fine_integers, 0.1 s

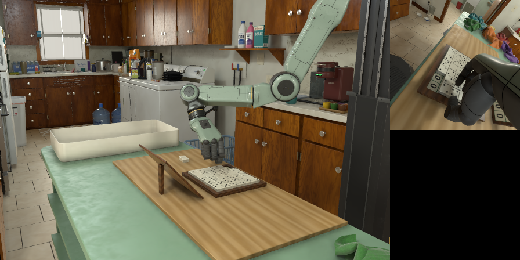R 500 -54 51, -8 -3 -100, -21 98 -2, 16, tips 23 32 129, 23 81 131, 8 52 89, -13 48 79. Camera 816 1125 446, -20 -95 -22, -98 21 0
50020,-5372,5052,3247,-30426,383,1584,2252,3162,12910,2284,8086,13077,783,5227,8929,-1338,4838,7926

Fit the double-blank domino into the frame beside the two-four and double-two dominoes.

50689,-6778,5403,1361,-30516,307,1575,2261,3170,12911,2258,8077,13067,783,5237,8953,-1336,4833,7858
